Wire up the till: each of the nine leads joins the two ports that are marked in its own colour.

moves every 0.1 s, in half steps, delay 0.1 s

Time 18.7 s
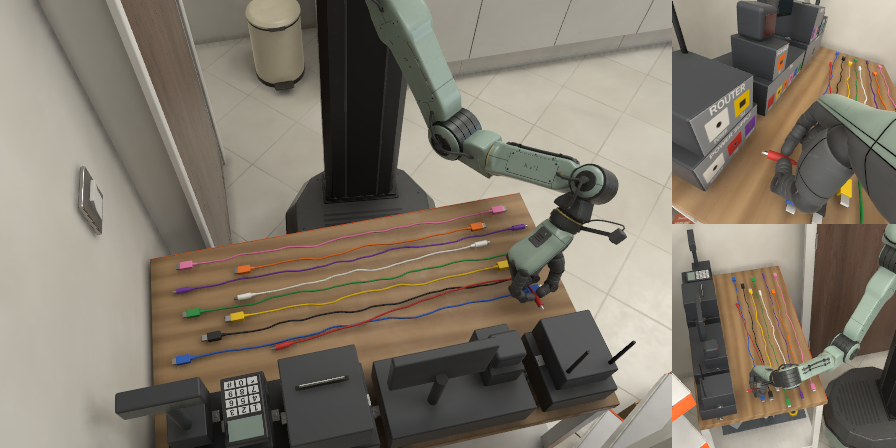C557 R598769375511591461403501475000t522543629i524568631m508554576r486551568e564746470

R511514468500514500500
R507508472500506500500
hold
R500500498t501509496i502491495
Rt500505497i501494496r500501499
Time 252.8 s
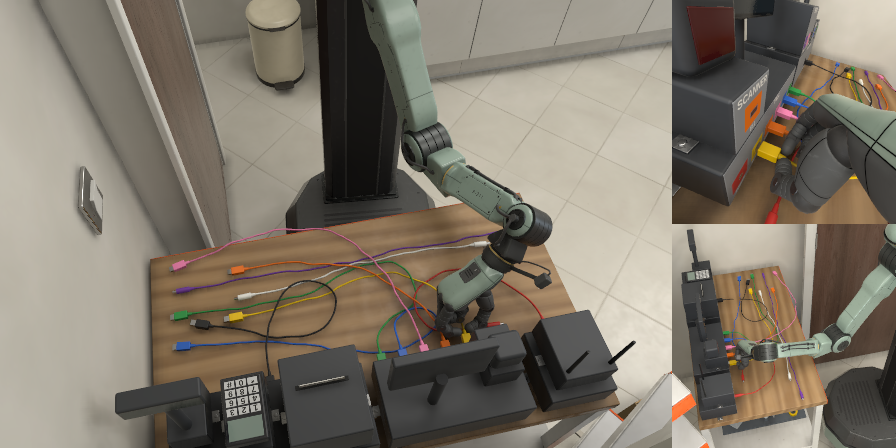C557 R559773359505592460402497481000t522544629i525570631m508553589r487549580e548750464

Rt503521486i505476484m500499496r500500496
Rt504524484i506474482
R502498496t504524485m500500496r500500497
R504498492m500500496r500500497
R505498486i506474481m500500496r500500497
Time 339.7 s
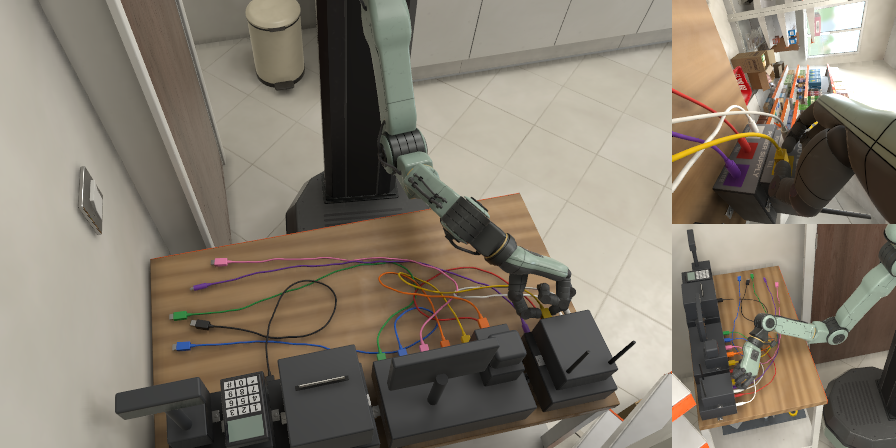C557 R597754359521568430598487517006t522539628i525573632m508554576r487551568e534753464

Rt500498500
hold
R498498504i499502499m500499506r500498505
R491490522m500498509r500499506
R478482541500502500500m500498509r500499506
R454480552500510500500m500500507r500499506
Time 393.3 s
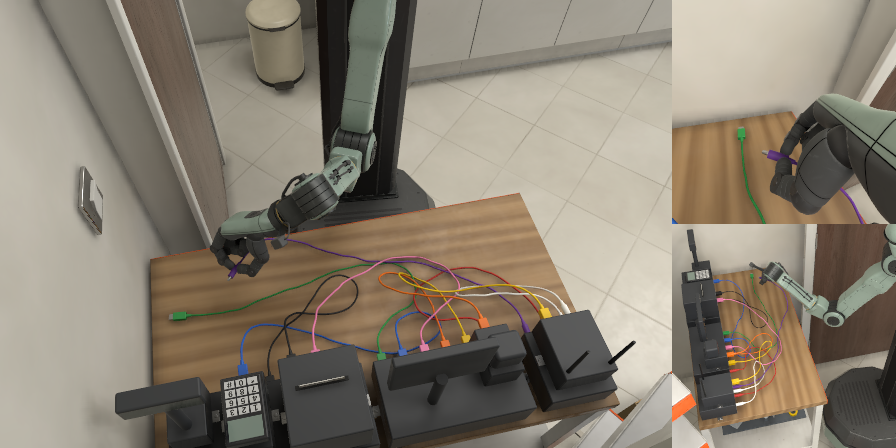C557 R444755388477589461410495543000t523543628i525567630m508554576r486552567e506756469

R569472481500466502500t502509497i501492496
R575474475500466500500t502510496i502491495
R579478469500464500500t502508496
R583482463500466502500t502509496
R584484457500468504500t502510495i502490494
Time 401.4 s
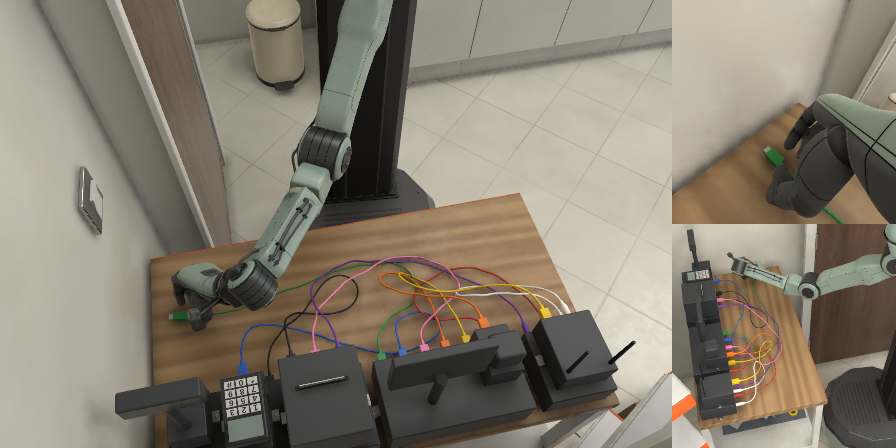C557 R416771371462589475445500584014t522533629i523580630m508552590r486548579e489727441

R490506500500506500500
R482514499500514500500
R482520499500516500500
R490526498500514500500
R498526500500508500500
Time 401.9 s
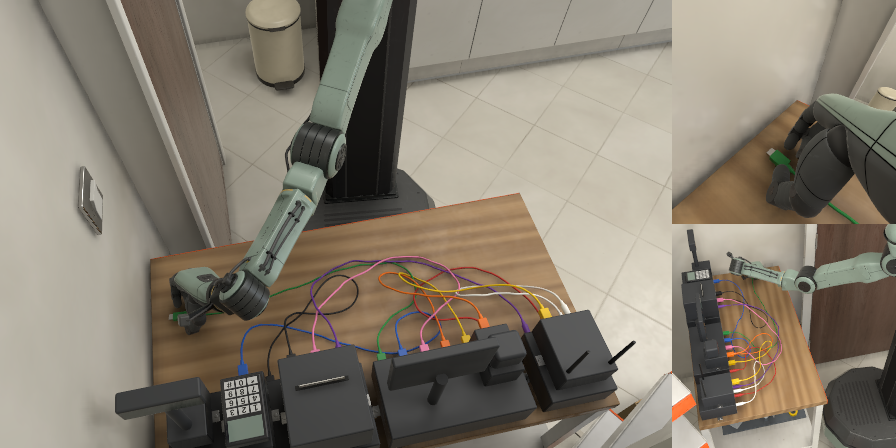C557 R413775371459589479454500589014t522533629i523580630m508552590r486548579e487721438

R502518500
R502510502
R500504500
hold
Rt499501500i500498500
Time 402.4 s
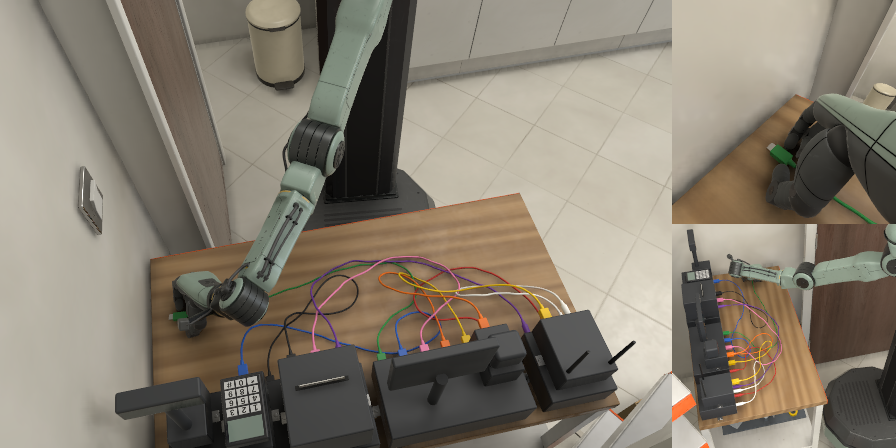C557 R413778371459589480456500590013t523533628i523580630m508552590r486548579e486716435

Rt499504500i500495500
hold
Ri501495500
Ri501495500
Rt500502500i501495500
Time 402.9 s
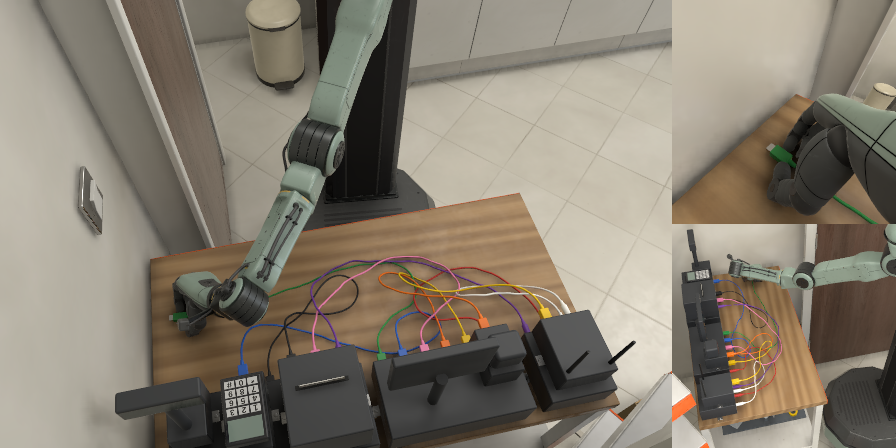C557 R413778371459589480456500590007t523537628i524574630m508552590r486548579e485716435

Rt499500500i500499499
Rt501505498i501495497m500500497r500500498
Rt501511495i502490494m500499496r500500496
Rt501512495i502489494
Rt501511496i502489495m500500496r500500497
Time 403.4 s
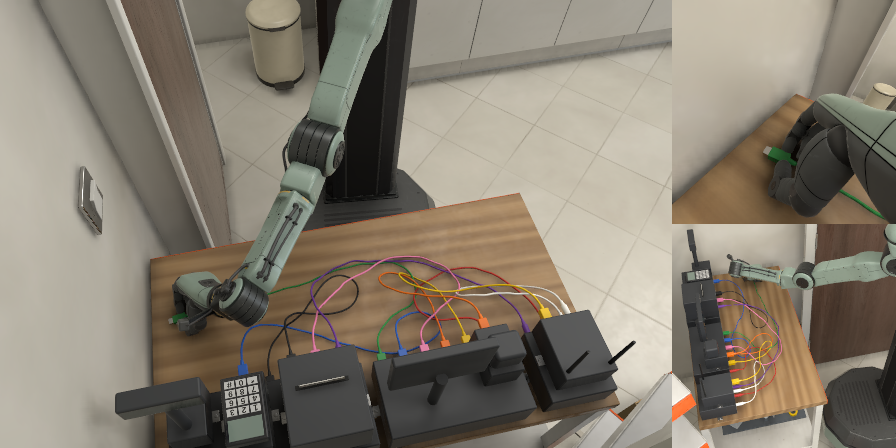C557 R413779371459589480456500590003t523539627i525571629m508552587r486548576e485716435

Rt501512496i502488495m500500496r500500497
Rt501513495i502488494m500500496r500500497
Rt501514495i501487494m500500496r500501497
Rm500500496r500501497
R500500500
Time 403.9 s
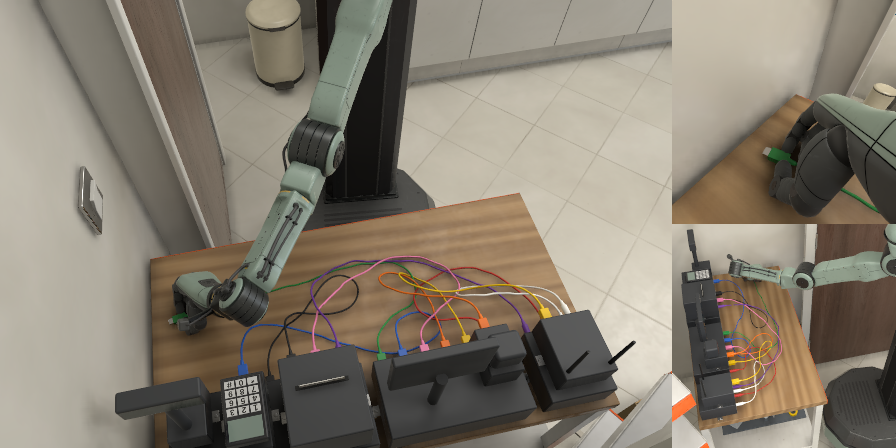C557 R413778371459589480456500590003t522539628i524570630m508552580r486549572e485716435

R500488498500492500500t502514494i503486493m500501497r500501497
R502474494500484500500
R504462490500476500500t502512495i502487493m500501498r500501498
R505454484500468500500t502509496i501490494m500501498r500502498
R507456480500466500500m500502499
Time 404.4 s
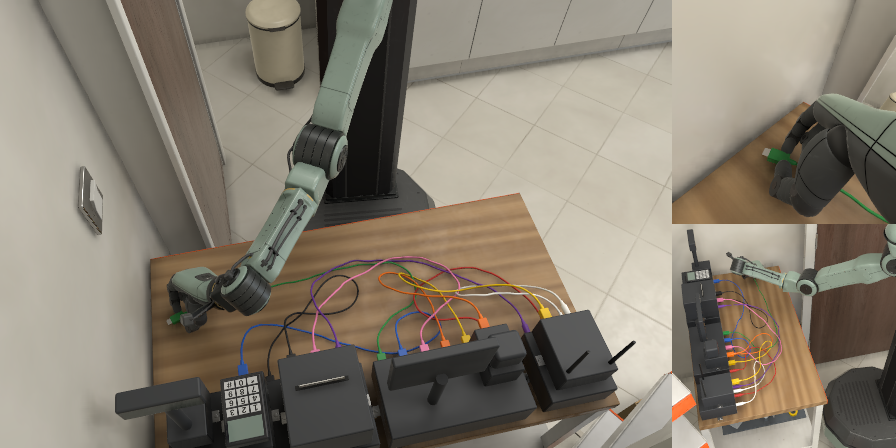C557 R413772369463589474443500582003t522539628i524570631m508553576r486551568e487724440

R507460478500464502500t502511495i502489493
R509464476500464502500t502508497i502492496m500501500
R509464474500464502500
R509466472500464502500t501506498i501494497
R509468470498464500500
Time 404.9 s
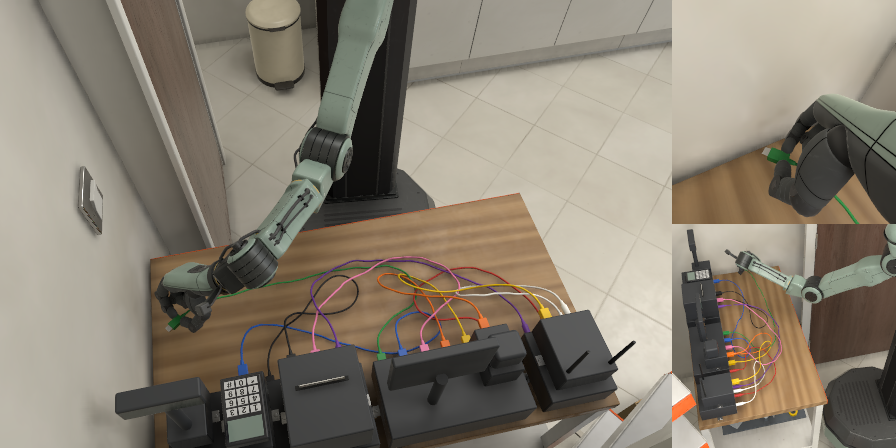C557 R416761362473589464419499558004t523539628i525570631m508555576r486552567e490732445

R509472468498464500500
R511474466500464500500
R513474463500464500500
R513474461498464500500
R513478461498464500500t501507497i501492496r500500501
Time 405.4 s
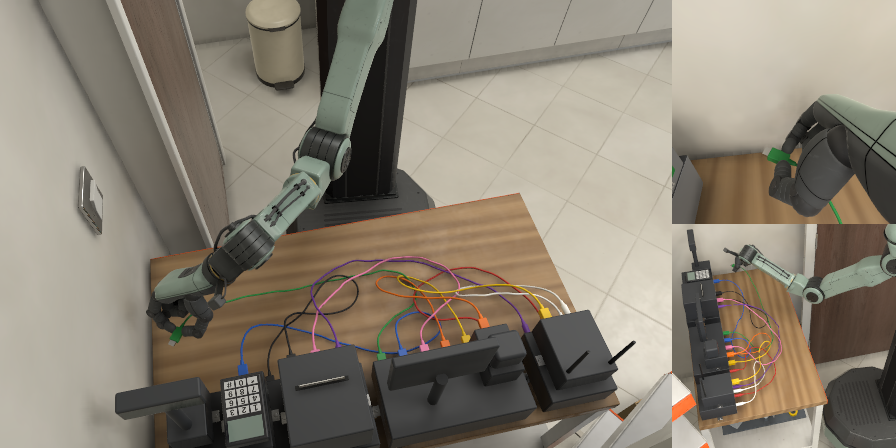C557 R420754352487589457404499527004t522539628i524570631m508555576r486552567e489734447

R512482459498464500500t502509496i502491495
R512484457498466500500t502510495i502490494
R512488457500466500500t502512495i502488493
R514492455500466500500t502513494i503487493
R514496457498468500500t502514494i503486492
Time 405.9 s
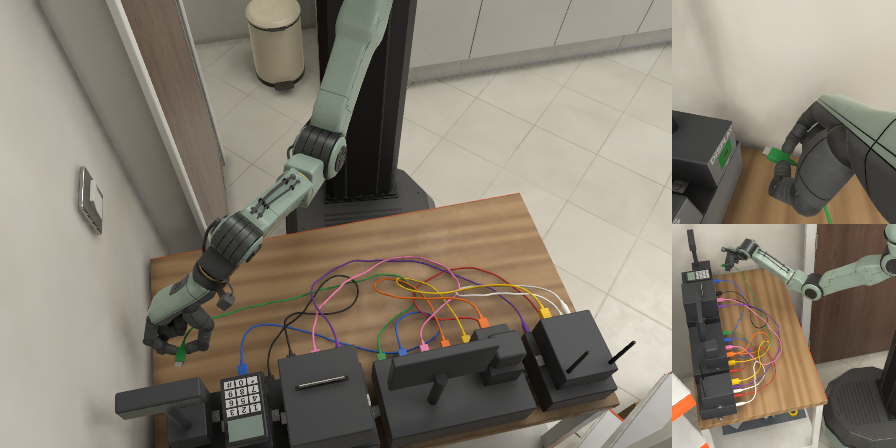C557 R424749340502589455400499494004t523539628i524570631m508555576r486552568e486731446

R515500461498474500500
R511504468498482500500
R507504482500490500500
R504502494500496500500
Rt502511495i501489494r500500499
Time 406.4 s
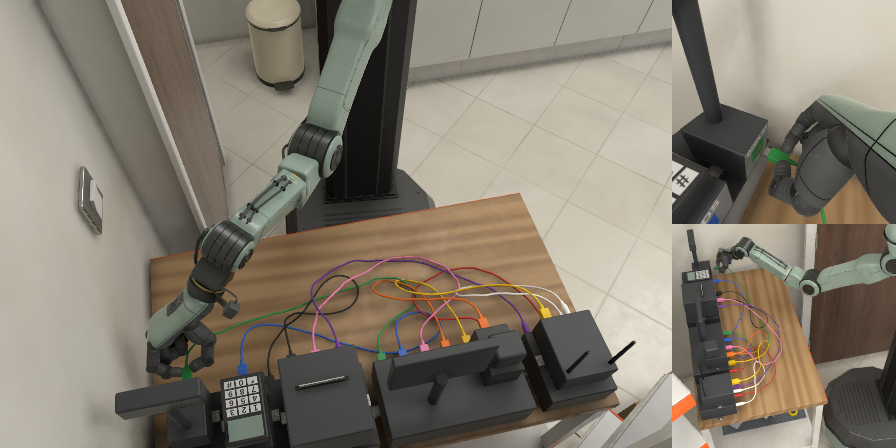C557 R427750332510589456403498476004t523539628i525570631m508555576r486552568e484727443

R500500502t501506498i500493497
Ri500494497
Ri501494497
hold
hold
R500500498500496498500
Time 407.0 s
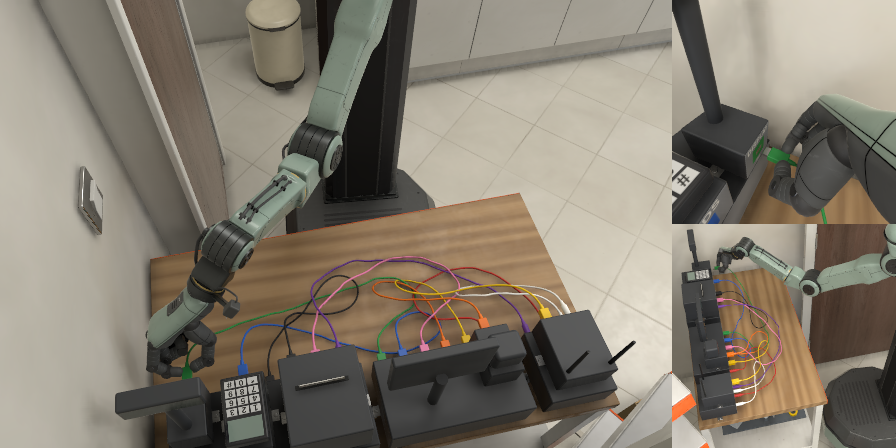C557 R427750332509589455403498476004t523539628i524570631m508555576r486552567e484727443

R500500494500492498500
R500498492
R500498492500498500500
R502500492
R504500492
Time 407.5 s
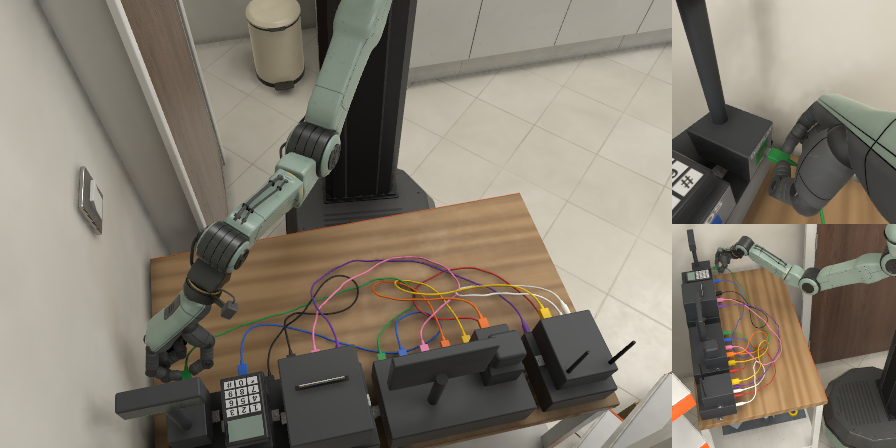C557 R427749330512589456404499472004t523539628i524570631m508555576r486552567e483726443

R504500494
R502500492r500500501
R502502492t502508497i502492495
Rt503510496i502490494
Rt503511496i502489494
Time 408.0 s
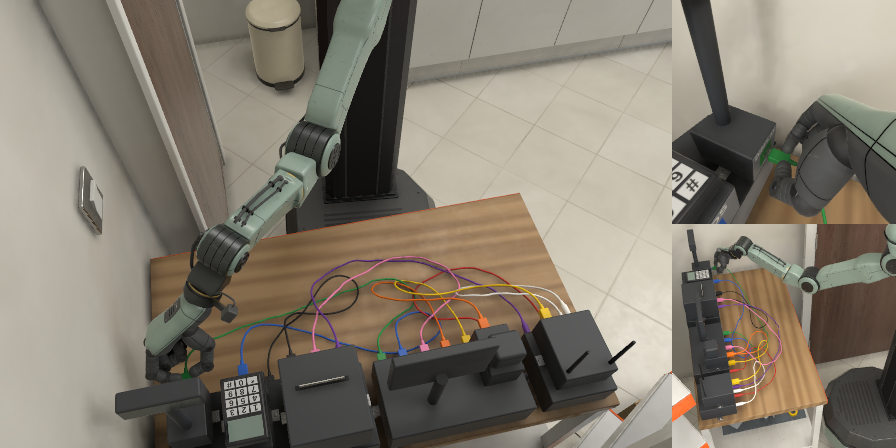C557 R427750329512589456404499472004t522539628i524570631m508555576r486552568e483724442

Rt503513495i502488493
Rt503514494i503486492
Rt503515493i503485491
Rt505523488i505478486m500499501r500499500
R504502496500502500500t505526486i506476484
R506502492t505527485i506475483
R508502488m500500499
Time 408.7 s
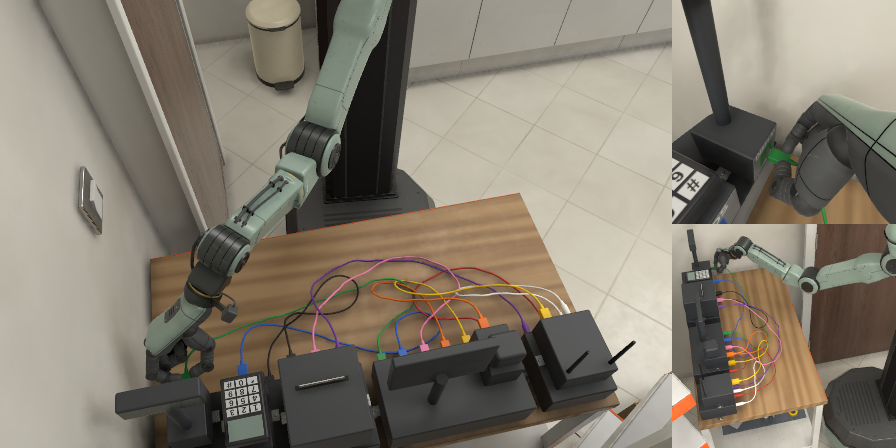C557 R427750329512589455404499473003t522539628i524570631m508554576r486551568e484725442

R509500486
R511500484
R509502484
hold
hold
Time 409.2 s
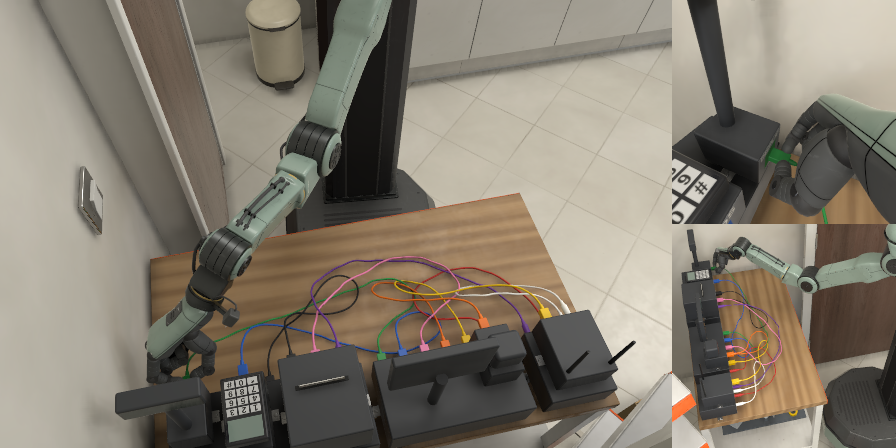C557 R428750327511589455404499473003t522540628i524570631m508554575r486551568e484723441

R508502490
R506502492t503517492i504484491
R502500498t501503499i501497499
R502498498t499499500i497500500
R504498498t499499500
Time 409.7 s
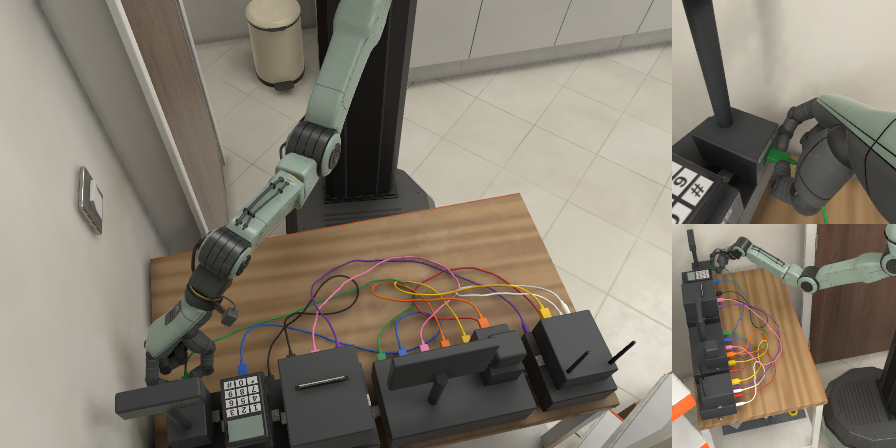C557 R428750328512589455404499474004t523540628i530571632m508554575r486551568e484724441

Rt500498500i498501499
Ri499501499
R498500502t501498500i499502499
hold
R498492506t500497500i499502500
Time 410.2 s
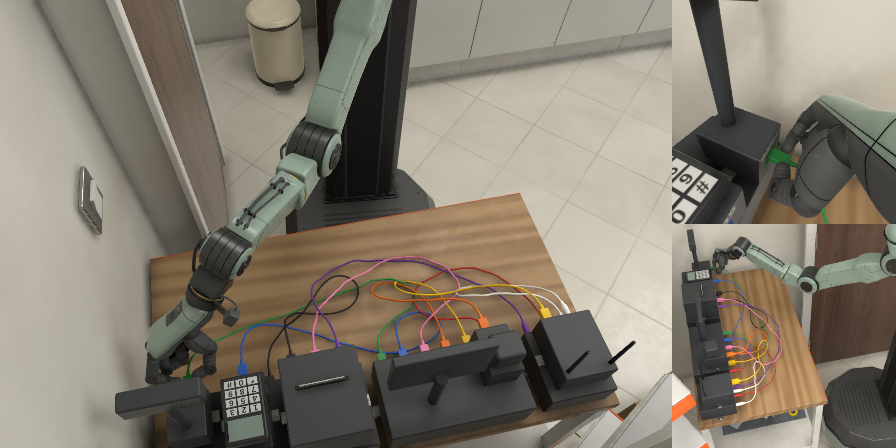C557 R428750328512589456404499473008t523537629i524573631m508554575r486551568e484724441

R497474518t500495500i499506500m500499505r500499504
R495456532t500492502i499509500m500498508r500499506
R494444550t500491501i499510499m500498509r500499506
R492442564t499495500m500500508r500499506
R493444572m500501506r500499506
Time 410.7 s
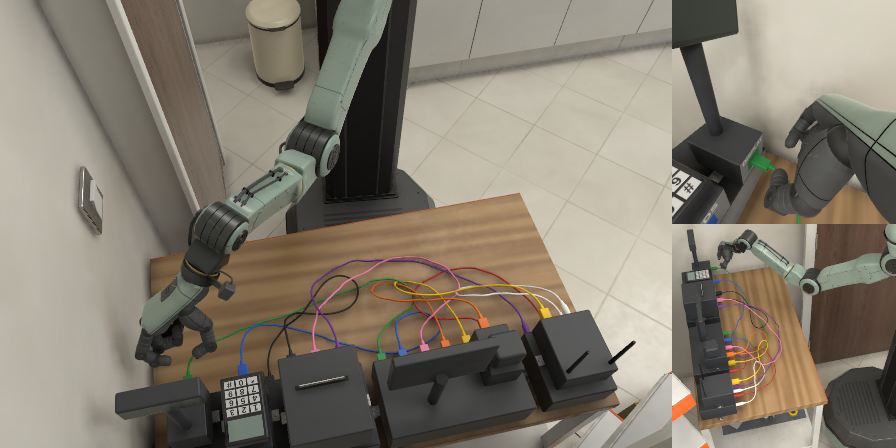C557 R427739337511589455404499473022t523527630i523584630m508551584r486550574e483727444

R493446576i500501500r500499505
R493450580
R497454578
R497460574
R496468564m500500501
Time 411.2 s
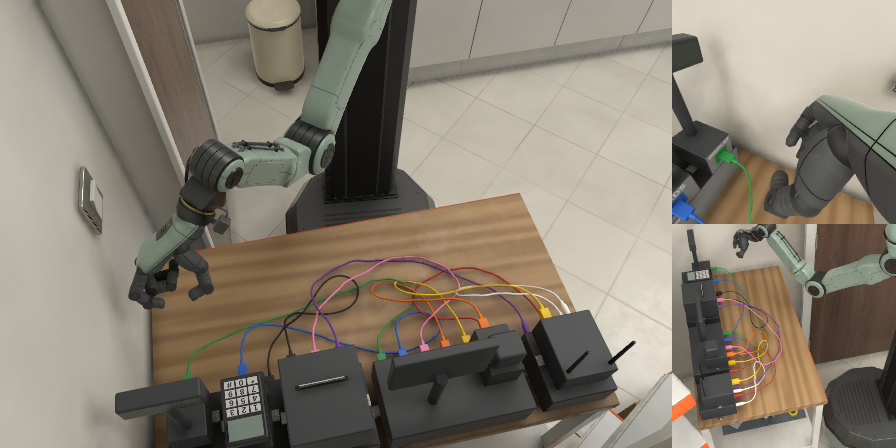C557 R425725357511588455404498473024t522526629i523586630m508553589r486549580e480733451

R498478552
R499484536
R499492518
hold
hold
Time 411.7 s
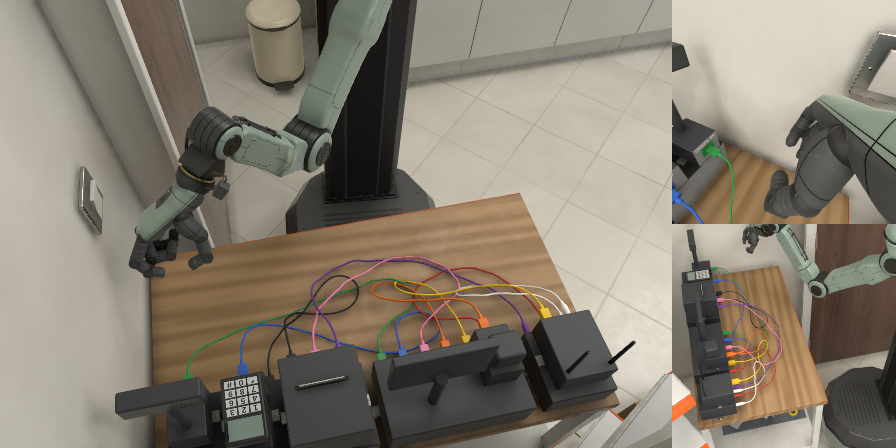C557 R425721368511589455404499473024t522526629i523586630m508553590r486549580e478736454

hold
hold
hold
hold
hold
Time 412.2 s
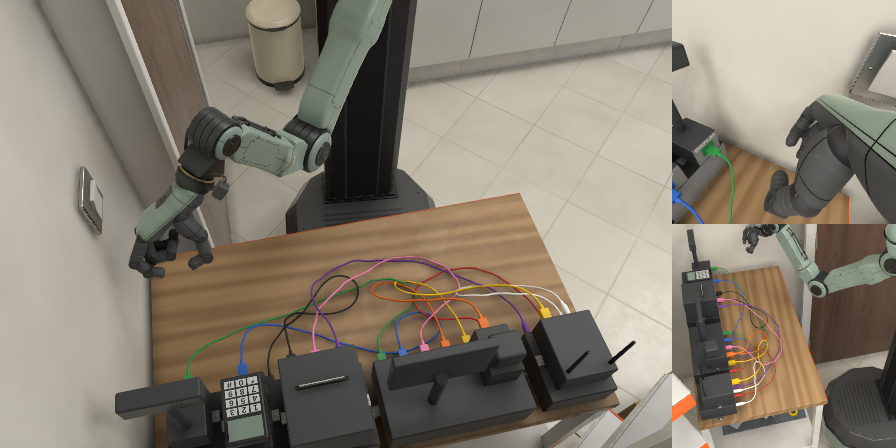C557 R425721368512589455404499473024t522526629i523586630m508553590r486549580e478735454

hold
hold
hold
hold
hold
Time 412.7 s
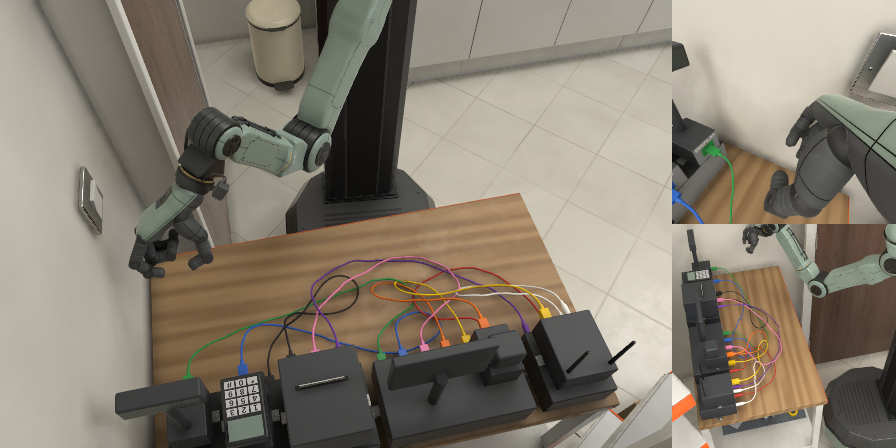C557 R425721368512589455404499473024t522526629i523586630m508553590r486549580e478735454

done
